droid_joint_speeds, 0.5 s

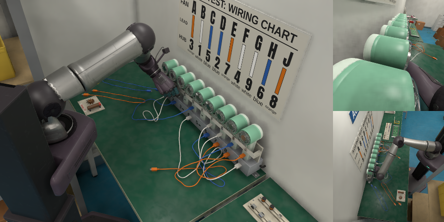R joints 34 77 40 71 87 -82 3, 595 -269 76, 34 -37 -87, -74 -67 -1, 2, tips 18 34 106, 18 57 109, 7 45 63, -10 43 56, -22 42 51. Torso joints 780. Base. Camera -459 -472 901, 73 17 -66, 24 -97 1

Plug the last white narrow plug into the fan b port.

[0.03, -0.11, -0.02, 0.39, -0.08, 0.04, 0.19, 1.00, -0.002, -0.008, 0.006, -0.001, 0.006, 0.005, 0.000, 0.000, 0.000, 0.000, 0.000, 0.000, 0.000, 0.000, 0.000, 0.000, 0.001, 0.000, -0.001]
